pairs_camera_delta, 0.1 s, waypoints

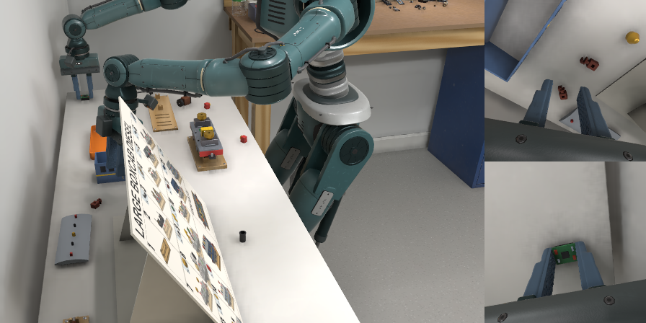R -484 -206 1611, 0 87 49, -97 12 -20, 27. L -269 11 1118, -16 91 38, 64 38 -67, 32. Base. Camera 1485, 0 -87 -49

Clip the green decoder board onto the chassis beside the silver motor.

R: position x=+0 y=+0 z=+0 rotation rx=+0.2 ry=+0.1 rz=+0.2 grip=-27 | L: position x=-37 y=+25 z=-25 rotation rx=-2.4 ry=-21.4 rz=-9.9 | base forward=+0 left=+0 turn_left=+0.0
